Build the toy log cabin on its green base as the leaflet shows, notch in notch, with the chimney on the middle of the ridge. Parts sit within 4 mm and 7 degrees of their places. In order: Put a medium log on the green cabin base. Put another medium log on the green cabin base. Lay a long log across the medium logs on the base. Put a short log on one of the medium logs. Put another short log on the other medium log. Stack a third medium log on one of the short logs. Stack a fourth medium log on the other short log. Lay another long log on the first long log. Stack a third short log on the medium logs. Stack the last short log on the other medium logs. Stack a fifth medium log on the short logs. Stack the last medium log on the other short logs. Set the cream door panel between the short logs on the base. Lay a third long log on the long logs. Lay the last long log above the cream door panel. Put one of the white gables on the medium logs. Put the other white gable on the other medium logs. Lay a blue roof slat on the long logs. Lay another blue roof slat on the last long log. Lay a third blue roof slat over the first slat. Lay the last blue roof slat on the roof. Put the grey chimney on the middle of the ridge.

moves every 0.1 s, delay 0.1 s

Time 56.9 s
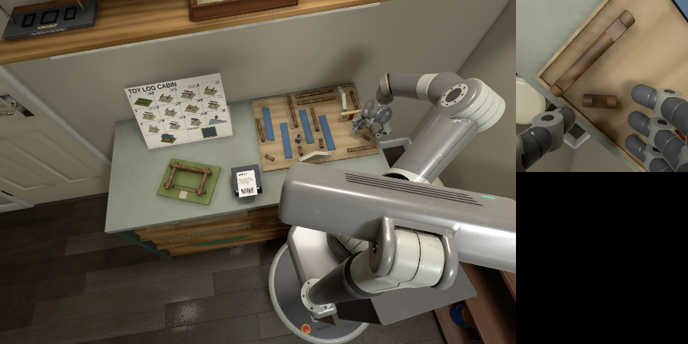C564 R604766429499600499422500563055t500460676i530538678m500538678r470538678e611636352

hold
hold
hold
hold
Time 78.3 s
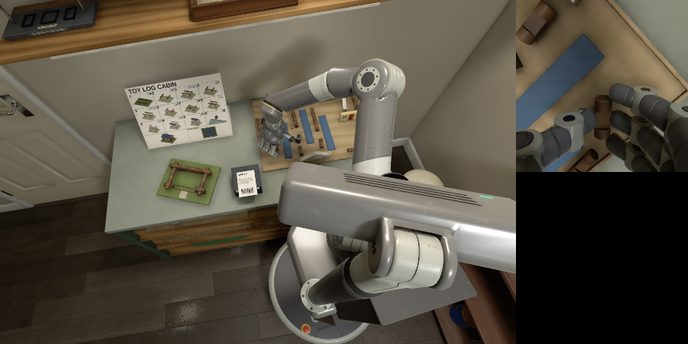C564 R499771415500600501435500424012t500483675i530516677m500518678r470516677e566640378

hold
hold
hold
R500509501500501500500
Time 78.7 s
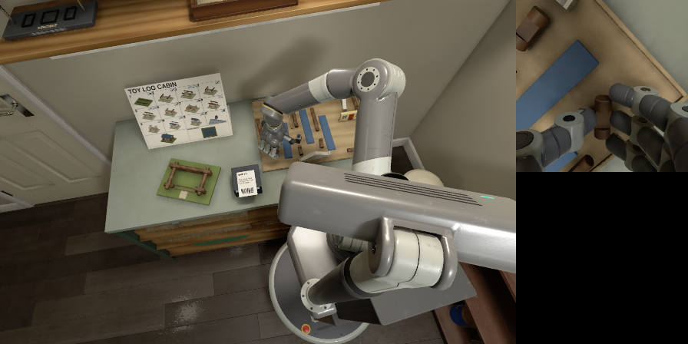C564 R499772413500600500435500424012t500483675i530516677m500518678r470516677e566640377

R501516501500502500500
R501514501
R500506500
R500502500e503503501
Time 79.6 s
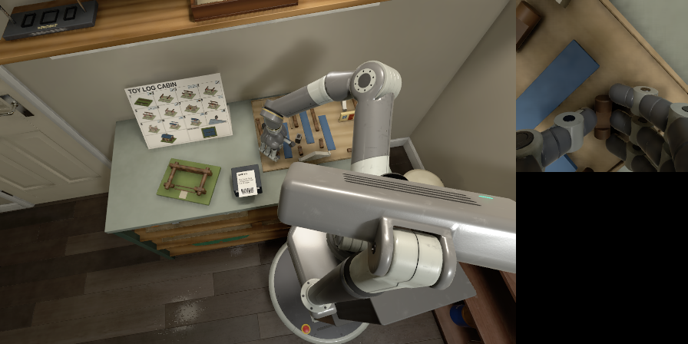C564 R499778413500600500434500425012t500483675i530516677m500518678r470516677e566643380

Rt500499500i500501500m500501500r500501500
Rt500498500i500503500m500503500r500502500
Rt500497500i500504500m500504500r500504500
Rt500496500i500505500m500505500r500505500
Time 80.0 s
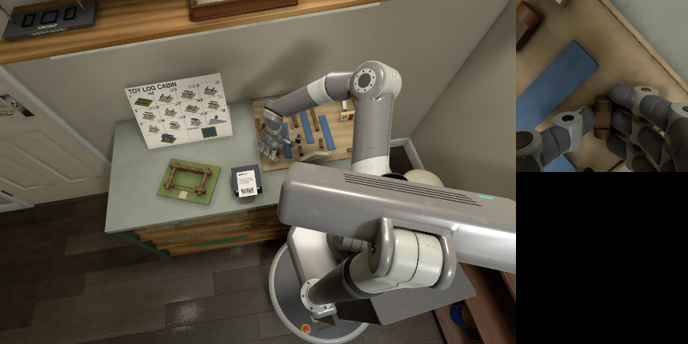C564 R499778413500600500434500425015t500481675i530517677m500519678r470517677e566643380

Rt500494500i500506500r500506500
Ri500505501r500505501
Rt500496501
Rr500502501
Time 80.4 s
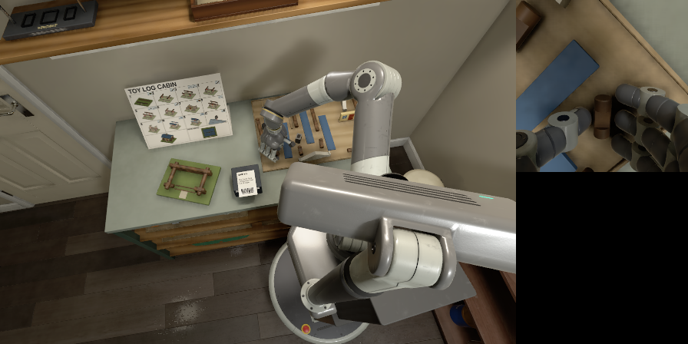C564 R499778413500600500434500425025t500476675i530523677m500524678r470523677e566643380

R500498500
R500490500t500499500i500501500
R500482500
R500478499
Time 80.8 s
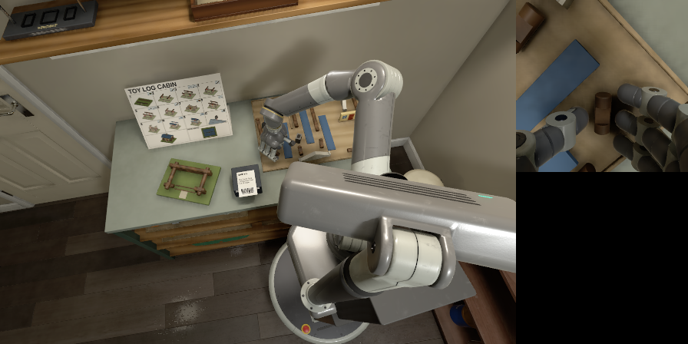C564 R499775413500600500434500425027t500474676i530524678m500524678r470524678e566642379

R500479499
R500487500
hold
hold
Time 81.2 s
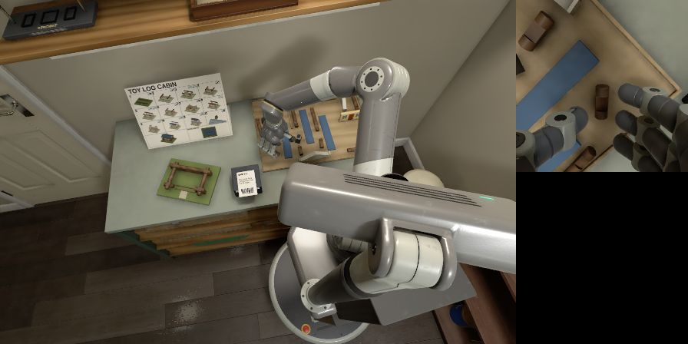C564 R499767413500600500434500425028t500473676i530525678m500524678r470524678e567637375

hold
hold
R500500500500509500500
R500500501500518500500
R500499500500526500500e498497499
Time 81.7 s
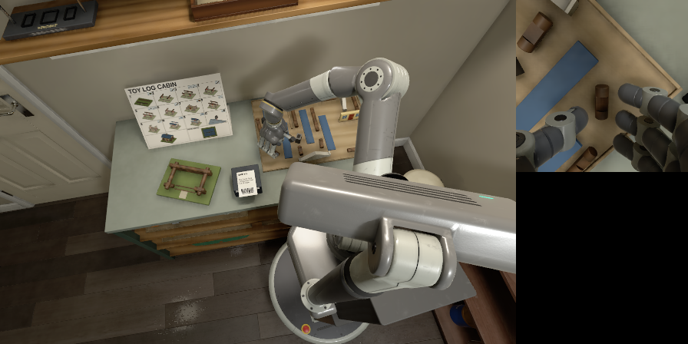C564 R499768413500600500430500429028t500473676i530525678m500524678r470524678e567637375

R500499500500533500500
R500500500500535500500
R500500500500535500500
R500499500500536500500
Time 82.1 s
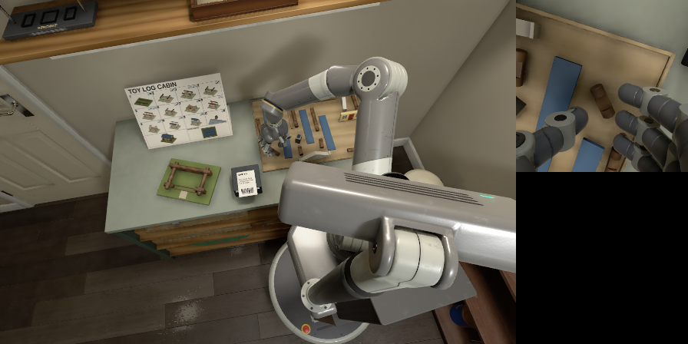C564 R499768413500600500405500469028t500473676i530525678m500524678r470524678e564635375

R501499500500536500500
R500500500500535500500e494496497
R500500500500534500500
R500500500500530500500
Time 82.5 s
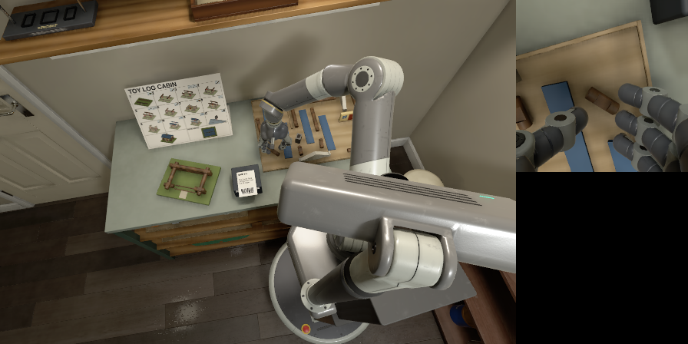C564 R499767413500600500403500524028t500473676i530525678m500524678r470524678e561633373

R500499499500525500500t500496500i500504500m500504500r500504500
R500500500500519500500t500487500i500512500m500513500r500513500
R500500500500513500500t500487500i500513500m500513500r500513500
R500500500500507500500i500509500
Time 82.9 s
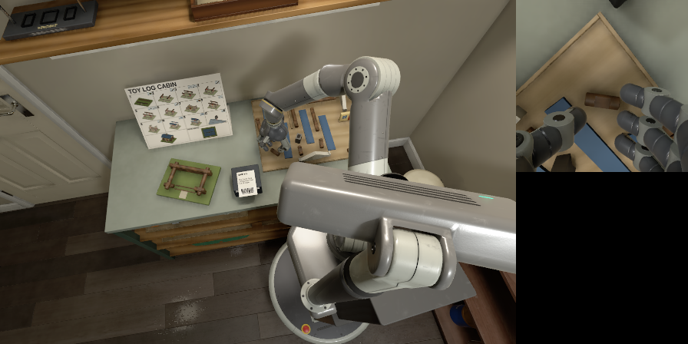C564 R499767413500600500420500560036t500470676i530529678m500528678r470528678e558631371

hold
hold
hold
R500510500
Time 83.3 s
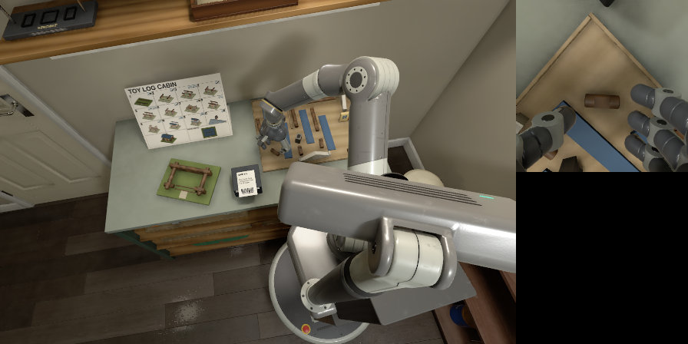C564 R499767413500600500424500565054t500460676i530538678m500538678r470538678e557630371

R500520500e499512510
R500523500
R500519499
R500511499
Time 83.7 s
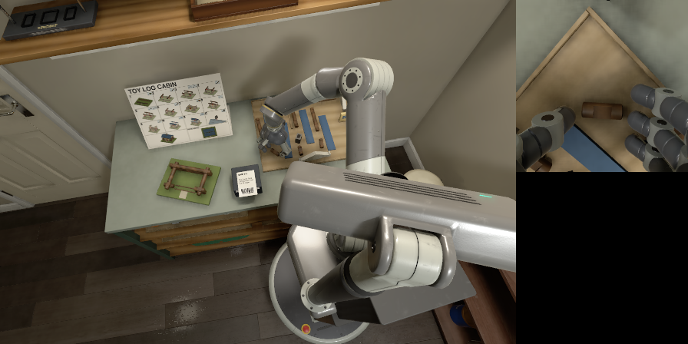C564 R499774413500600500424501565055t500460676i530538678m500538678r470538678e556635375

R500503500
hold
Rt500504500i500496500m500495500r500496500
Rt500505500i500495500r500495500
Rt500505500i500495500m500495500r500495500
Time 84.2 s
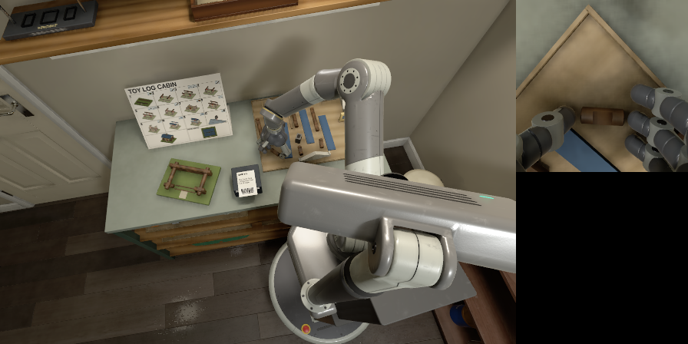C564 R499777413500600500424500565054t500460676i530537678m500537678r470537678e556636376

Rt500505500i500496500m500496500r500495500
Ri500498500r500498500
Rt500507498i500497499m500496499r500497499
Rt500509498i500496499m500494499r500496499
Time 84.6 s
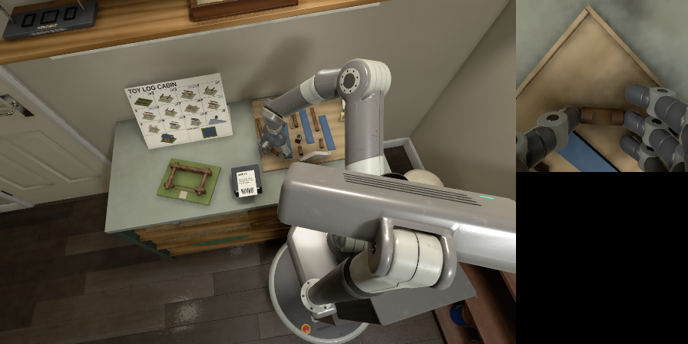C564 R499777413500600500424500565044t500465676i530532678m500533678r470532678e556636376

Rt500508498
Ri500497500m500493499
Rt500505499
Rt500503499m500494498
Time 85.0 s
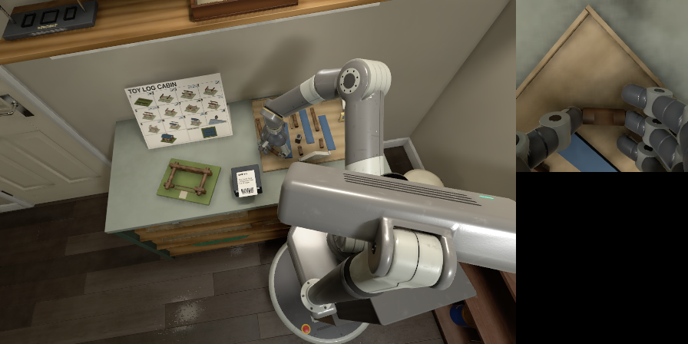C564 R499777413500600500424500565042t500468675i530528677m500533679r470528677e556636376

R500498500t500501500i500501500m500495499r500501500
R499484500i500502500
R494470499t500501500
R476465496500497500500t500501500m500496499r500501500
R455468494500495500500
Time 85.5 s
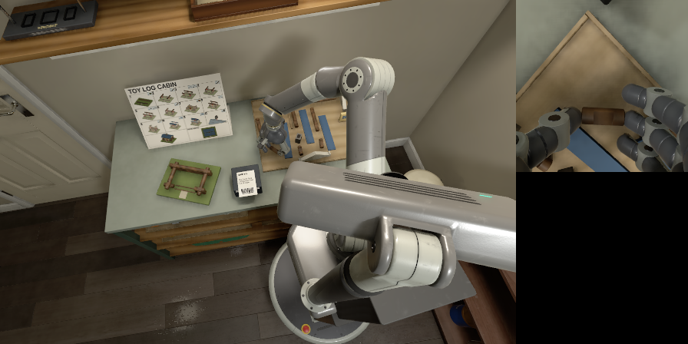C564 R498770413500600500424500565043t500467676i530529677m500533679r470529677e556632373

R442479493500494500500m500495499e472503502
R436490491500493500500t500503499e466512507
R436496490500493500500e460516508
R435499489500493500500e458518506
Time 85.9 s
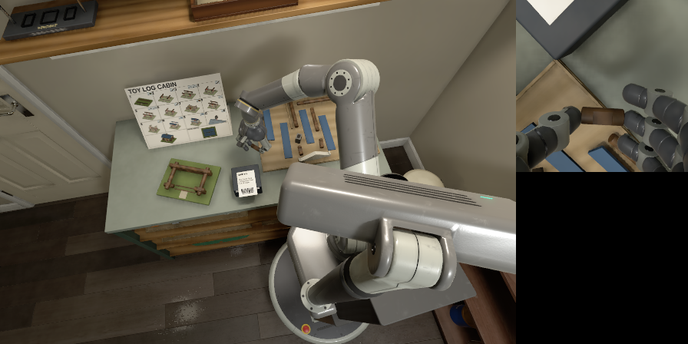C564 R474760409500600500418500557043t500467676i530529677m500532678r470529677e545632372

R435500488500492500500m500495499e457520504
R436500486500491500500r500499500e456520501
R437500483500492501500t500503499i500499500e457520498
R437500481501492501500t500504499m500494499e457521494
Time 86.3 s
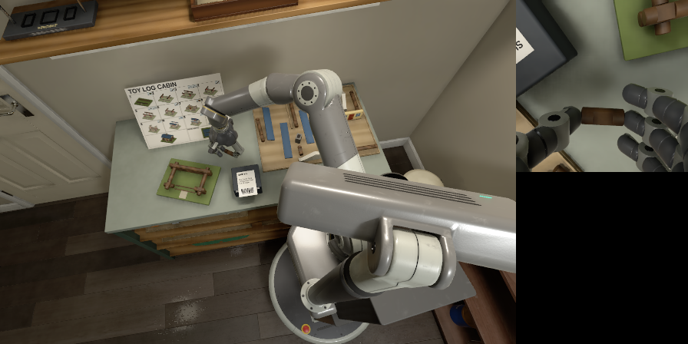C564 R445760403501600499412501547042t500467676i530529677m500532678r470529677e525641373

R438500479501491501500e456522490
R439500476501492501500e456522487
R441500474501493501500m500495499e456524485
R441500473500493501500t500503499
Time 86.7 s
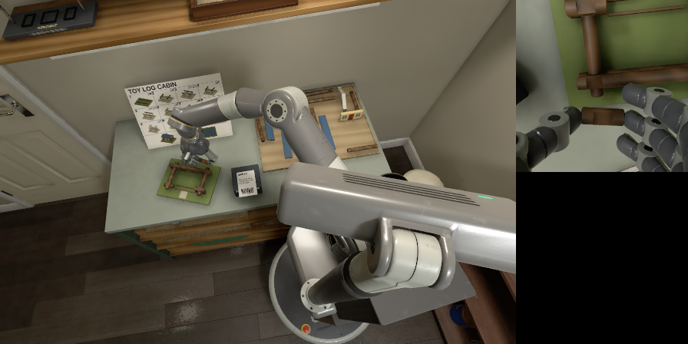C564 R418760393501600500406501535042t500467676i530528677m500532678r470528677e505652369

R442500472500493501500t500503500
R444501472501493500500i500501500
R452502476501495500500
R460503481501497501500t500502499m500496499r500501500
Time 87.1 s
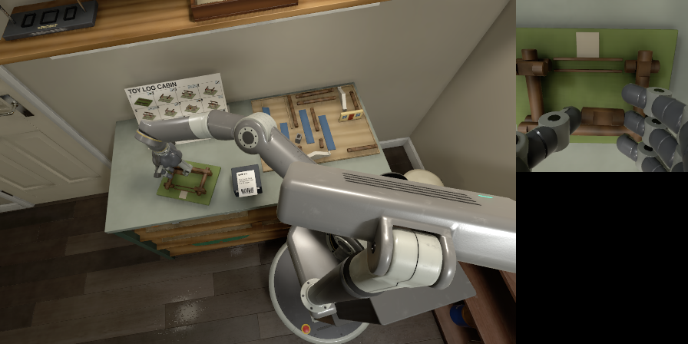C564 R392760380501600499403501525042t500467676i530528677m500532678r470528677e484665357

R473507488501498501500
R487513494
R495512499m500495499
R499505501500500501500t500505499i500499500m500494499r500499500
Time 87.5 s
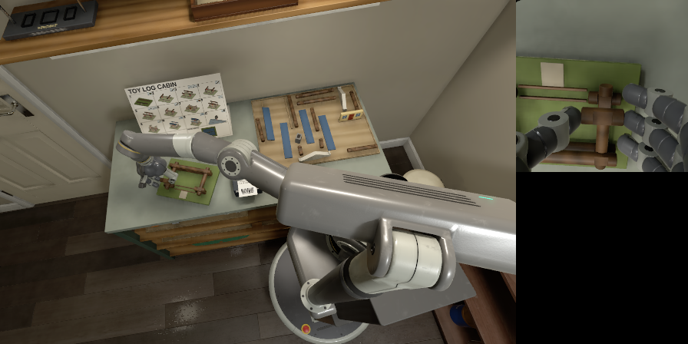C564 R380764373501600500402501522043t500466676i530529677m500532678r470529677e473678346

Rt500506499i500498500r500498500
R500499500500500501500
Rt500505499i500499500r500499500
Rt500502500i500501500m500495499r500501500
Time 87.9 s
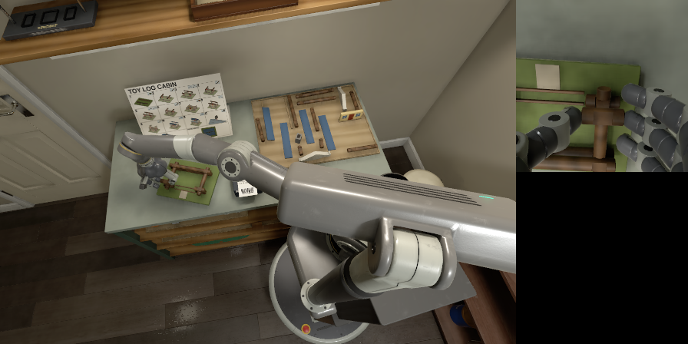C564 R379765374500600500402500522042t500467676i530528677m500533679r470528677e473679346

R500506500500500501500t500501500
R500513501500500502500i500502501m500496499r500502501
R500514501t500501500
R500509500
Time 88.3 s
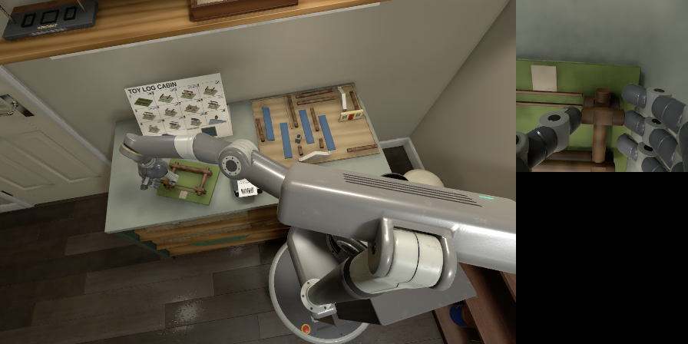C564 R379768374499600500402499522043t500467676i530529678m500533679r470529677e473679348

R500504500
hold
hold
R500500500t500501500
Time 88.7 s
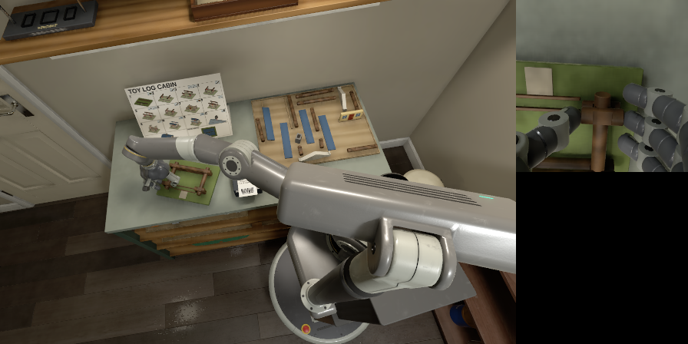C564 R379771374498600500402498522043t500466676i530530678m500532678r470530678e473680348

Rm500497500
Rm500499500
Rt500500499m500501500
Rt500498500i500502500m500502500r500502500
Rt500497500i500504500m500503500r500504500
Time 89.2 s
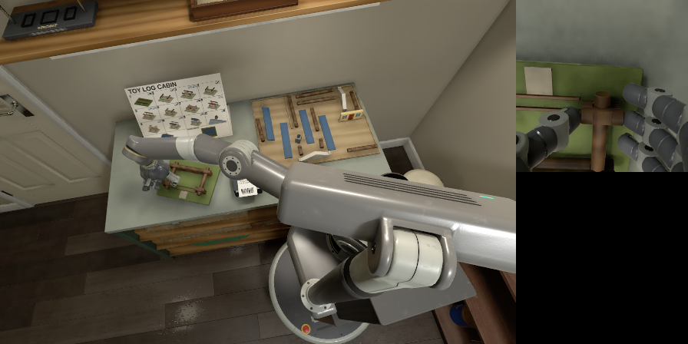C564 R379771374498600500402498522044t500466676i530530678m500533679r470530678e473680348

Rt500495500i500505500m500504500r500505500
Rt500494500i500508500m500505500r500508500
Ri500506500
hold
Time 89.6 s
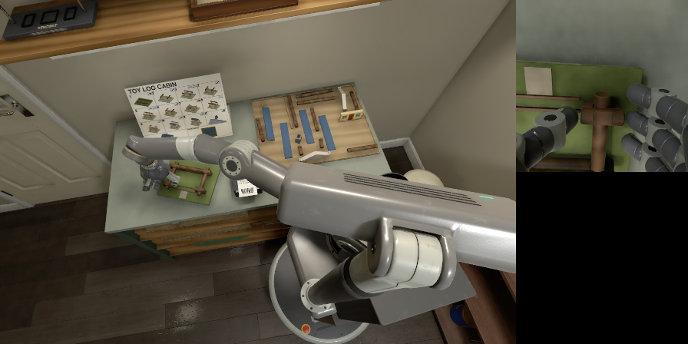C564 R379771374498600500402498522050t500463676i530534678m500536679r470534678e473680348

hold
hold
R501494500m500500499
R501485500
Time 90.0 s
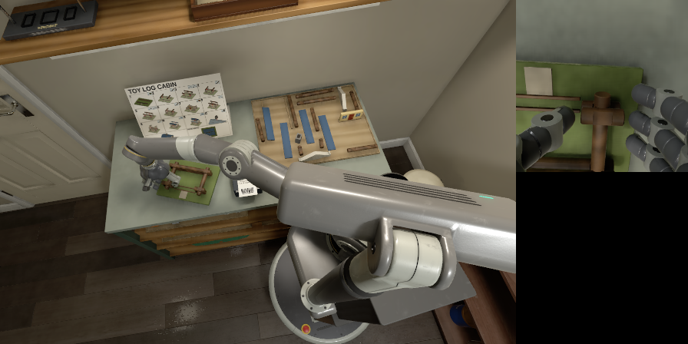C564 R379770374498600500402498522057t500459676i530539678m500539679r470539678e473680348

R500480500
R500481500
R500487500
hold
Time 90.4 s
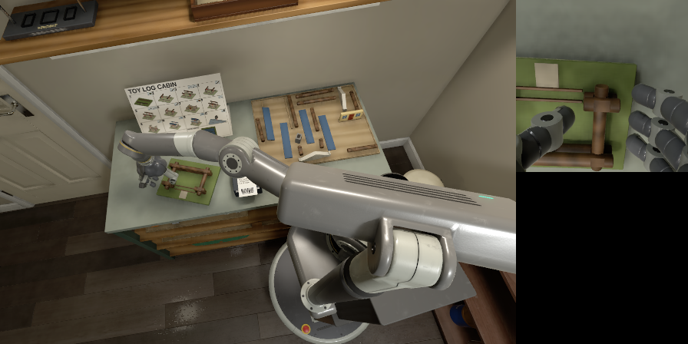C564 R379762374498600500402498522056t500459676i530539678m500539678r470539678e474676348

hold
R500500500
Rt500502500i500498500m500499500r500498500
R507491501500501500500t500510500i500489500m500490500r500490500
R517480503500502500500t500512500i500488500m500488500r500488500e519472516
